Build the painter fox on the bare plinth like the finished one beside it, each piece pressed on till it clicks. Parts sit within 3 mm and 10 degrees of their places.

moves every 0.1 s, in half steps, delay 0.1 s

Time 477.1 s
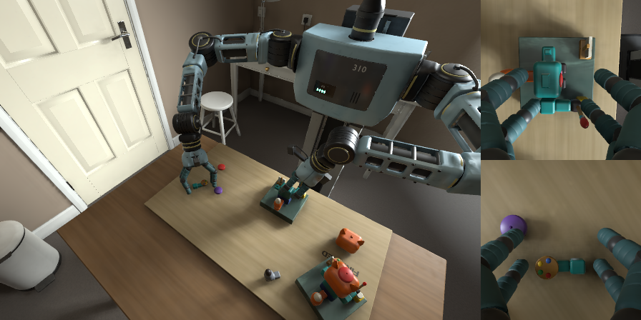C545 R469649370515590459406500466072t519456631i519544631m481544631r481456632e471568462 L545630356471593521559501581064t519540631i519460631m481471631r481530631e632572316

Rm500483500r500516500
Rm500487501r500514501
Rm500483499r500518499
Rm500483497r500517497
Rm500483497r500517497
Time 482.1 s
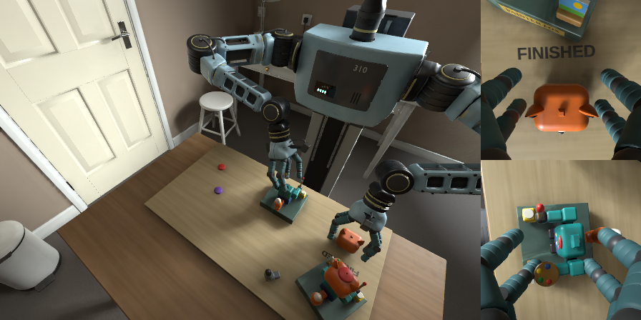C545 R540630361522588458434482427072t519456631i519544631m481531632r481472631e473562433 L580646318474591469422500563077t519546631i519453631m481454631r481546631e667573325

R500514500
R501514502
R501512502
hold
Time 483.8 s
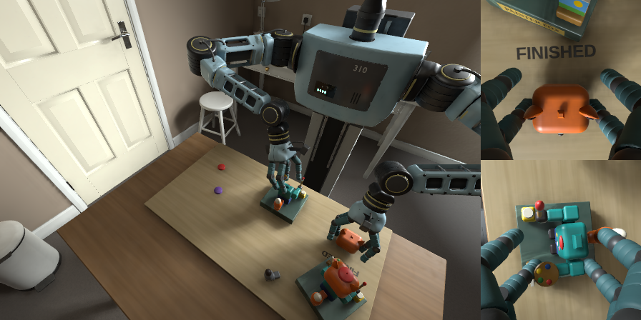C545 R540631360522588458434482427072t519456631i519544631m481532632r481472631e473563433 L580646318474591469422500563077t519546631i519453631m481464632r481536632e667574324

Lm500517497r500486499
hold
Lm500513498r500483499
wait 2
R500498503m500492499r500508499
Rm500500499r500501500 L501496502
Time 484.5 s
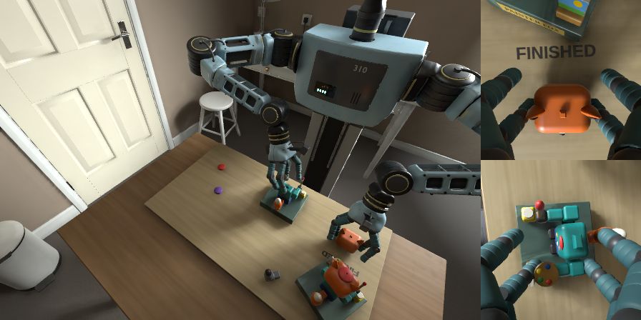C545 R540631360522588458434482427072t519456631i519544631m481532632r481472631e473563433 L580646318474591469422500563077t519546631i519453631m481467632r481536633e667574324

Rt500498500i500502500m500502500r500498500 L498480504e495488497
R500496503t500495500i500505500m500504500r500496500 L490458510
R500482503t500494500i500506500m500512500r500488500 L468430527
R498466504500502500500t500499500i500501500m500514499r500481499 L444414546500498500500
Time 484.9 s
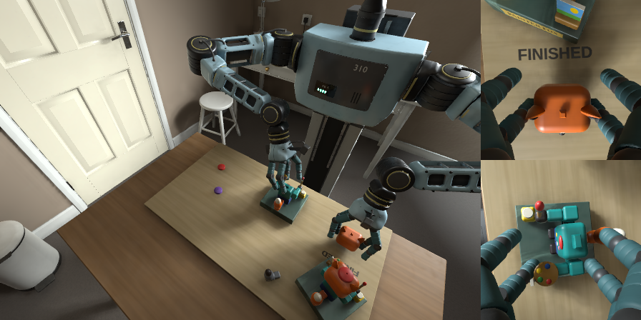C545 R540631360522588458434481427078t519453631i519547631m481535632r481468632e473563433 L579642318474591469422500563077t519546631i519453631m481467632r481536633e666572324

R488458510503506500500t500502500m500510499r500486499 L423408563
R470460520504514499500r500493499 L410410576500496500500
R441470535507528496500 L401416584e358478466
R411482549511544494500e485488592 L395420589500496500500
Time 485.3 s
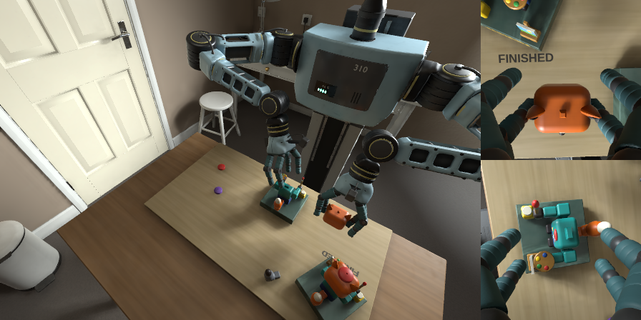C545 R537625362520589458431483430078t519453631i519547631m481546631r481453631e472560436 L566627329475591468421500562077t519546631i519453631m481467632r481536633e654570319

R386496560514562491500 L391428592
R370508562515576490500 L393436590500498500500
R364518565512586490500 L404450584500498500500
R363526566511590491500 L419464572
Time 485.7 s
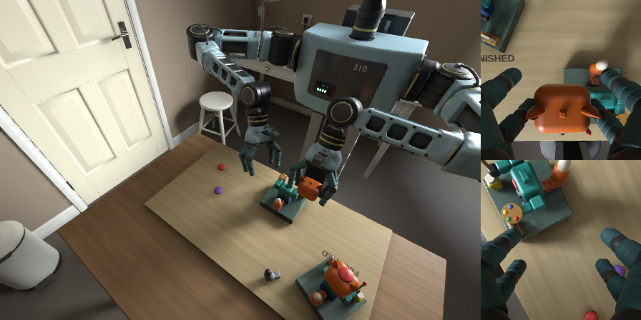C545 R518624371510591459410491458078t519453631i519547631m481546631r481453631e470559453 L548615343476592468420500560077t519546631i519453631m481467632r481536633e627565316

R368532572508588491500 L444492551
R376540579505584493500 L466516531
R394548576502572493500 L486536514
R414552568500558497500 L497540505
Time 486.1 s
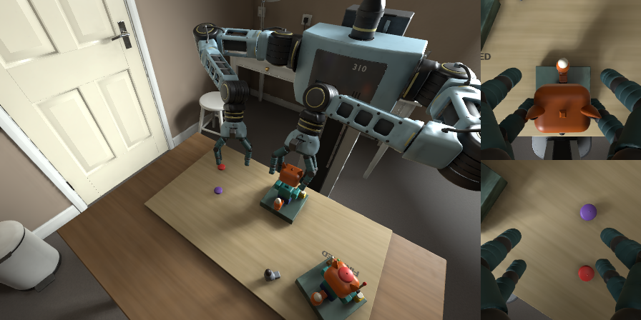C545 R495630383496592461400498507078t519453631i519547631m481547631r481453631e473563474 L538614352477592467420501559077t519546631i519454631m481467632r481536633e611564320

R441552548500542497500 L501530502
R463544530500528500500
R484530515 L503504500
R495514507
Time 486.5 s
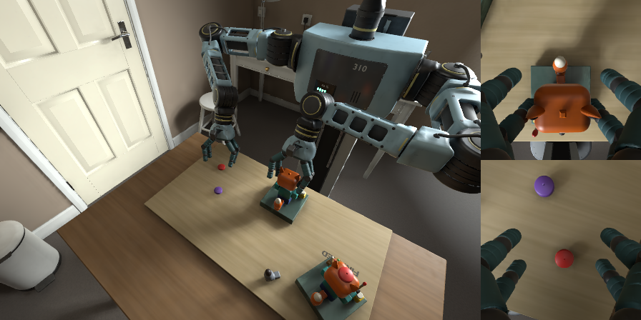C545 R485638391489592463405500530078t519453631i519547631m481547631r481453631e477566484 L538619352476591468420500560077t519546631i519453631m481467632r481536633e610567321

hold
hold
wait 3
R504498499 L504500499
hold
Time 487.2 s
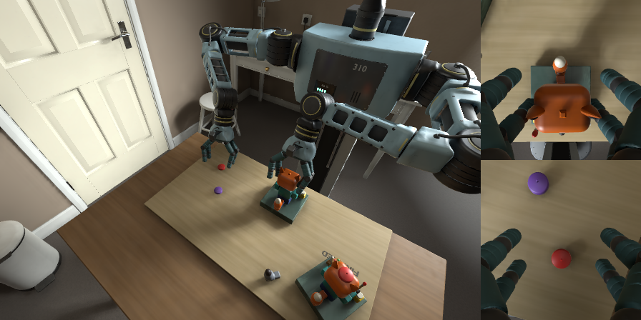C545 R484639392488592463405500532078t519453631i519547631m481547631r481453631e477566484 L538619352476591468420500560077t519546631i519453631m481467632r481536633e610567321

hold
R504498499
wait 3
R501514502t500511500i500488500m500488500r500513500 L504502502503500500500
R501530504 L506506501506500501500
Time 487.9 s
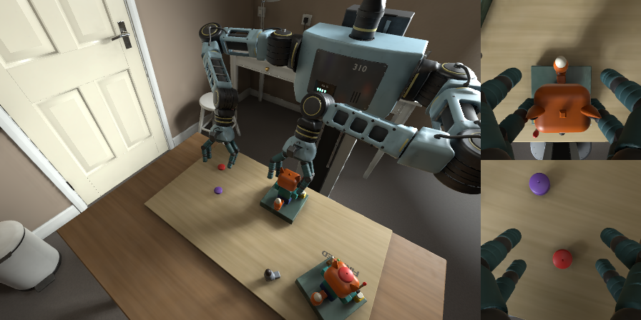C545 R485639391488592463405500532078t519453631i519547631m481547631r481453631e477566483 L538619352476591468420500560077t519546631i519453631m481467632r481536633e610567321

R501540504t500511500i500488500m500488500r500512500 L506512501
R501542504t500503500i500495500m500495500r500505500 L506514501504500502500
R501536502t500514497i500480496m500480496r500520496 L504516499
R501530502t500505499i500492499m500492499r500507499 L503518500
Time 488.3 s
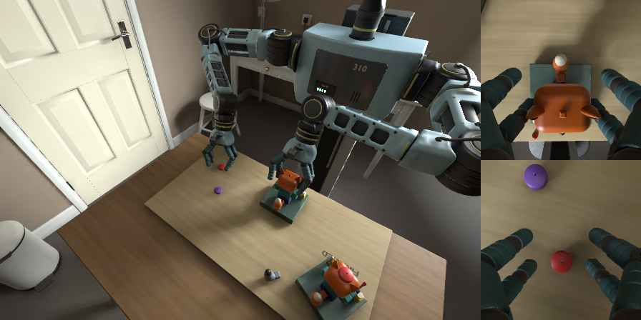C545 R484645392488592463405500531053t519465631i519535631m481534631r481466631e476567482 L538621352476592470420498560077t519546631i519453631m481467632r481536633e611568320

R503518500t500517496i500476494m500476494r500523494 L502518499
Rt500496501i500506501m500507501r500493501 L502518499
Rm500510502r500491502
Rm500513502r500487503 L502510499
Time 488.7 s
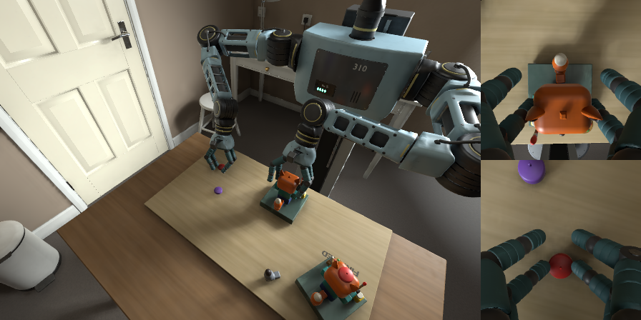C545 R484649392488592463405500531030t519475630i519521629m481523630r481477629e476567481 L538624352475592471420497560077t519546631i519453631m481467632r481536633e612569320

Rm500506501r500493501 L503500500
Rr500498500 L504490502
L504488502
L504488502
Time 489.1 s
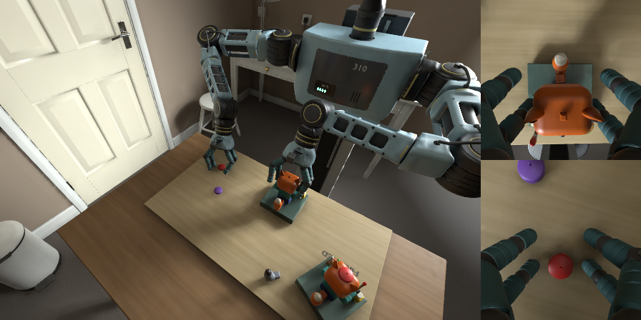C545 R484649392488592463405500531045t519469631i519530631m481531631r481468631e476567480 L538624352475592471420498560077t519546631i519453631m481467632r481536633e612569320

L504488502
hold
hold
hold
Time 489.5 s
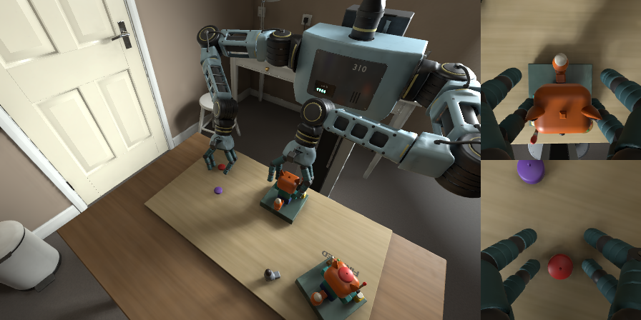C545 R484649392488592463405500531045t519469631i519530631m481531631r481469631e476567481 L538623352475592470420498560077t519546631i519453631m481467632r481536633e611569320

hold
Rm500489500r500509501
Rm500483496r500517496
Rm500483496r500517496
Rm500484495r500516495
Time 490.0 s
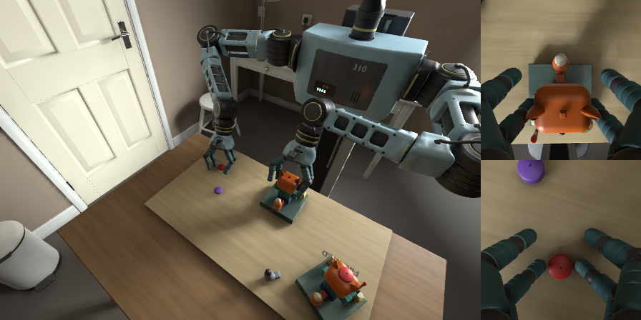C545 R484649392488592463405500531045t519469631i519530631m481521630r481479630e476567481 L538623352475592470420498560077t519546631i519453631m481467632r481536633e611569320

Rm500484494r500516494
hold
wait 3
R503476500 L504498502500500500500m500507499r500492499
R507450499500496500500 Lm500501500r500501500
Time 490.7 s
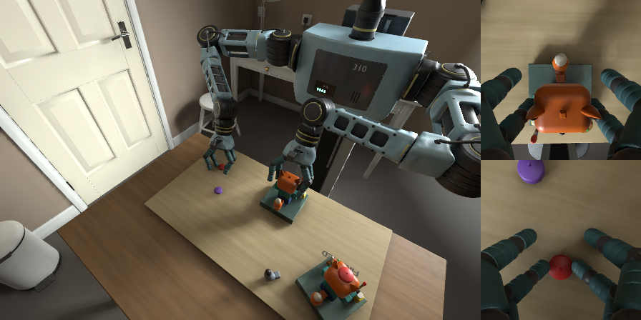C545 R484649392488592463405500531045t519469631i519530631m481519629r481480629e476567481 L538623352475592470420498560077t519546631i519453631m481467632r481536633e611569320

R523418487500486500500 Lt500502500i500498500m500498500r500502500
R543398470500474500500 L504494502t500505500i500495500m500496500r500504500
R566390448500462500500 L503478500t500504500i500496500m500495500r500504500
R586394432500452500500e471470430 L503454497t500501500i500501500m500495500r500505500e499492498
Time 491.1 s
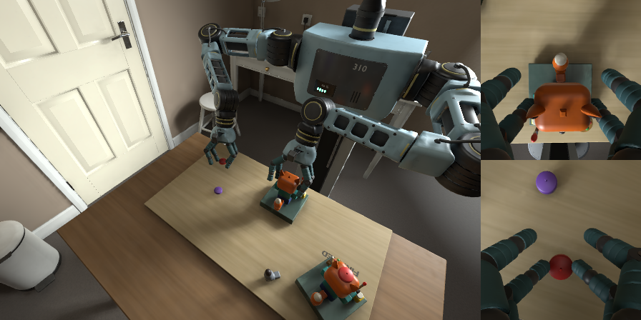C545 R487638390490592462403500525045t519469631i519530631m481519629r481480629e477566482 L538622352475592470420498560080t519548631i519452631m481465632r481539633e611569320

R604402425500442500500 L505430496t500498500i500502500m500488499r500508499e500466497
R617412425500436500500 L510416490
R624420424500432500500 L529416466501500502500r500505498
R627428422499432498500 L551426440504500502500m500497499
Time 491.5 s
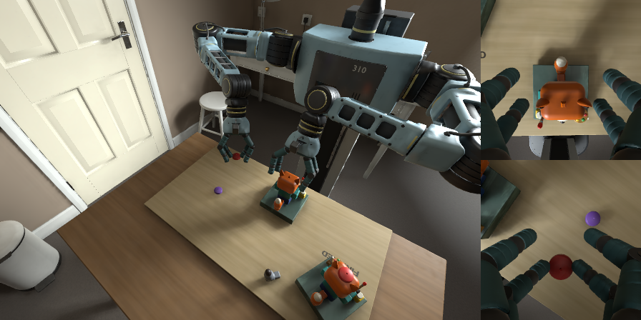C545 R505619377503592461400500490045t519469631i519530631m481519629r481480629e471559464 L539611351475592470420498560081t519549631i519452631m481454632r481546632e614562319

R631434416499434498500 L575446405505500503500
R631442413499438498500e515458354 L588462387505502503500
R628452416499446498500e527462356 L591478384505502503500
R618464424499454498500 L586488393
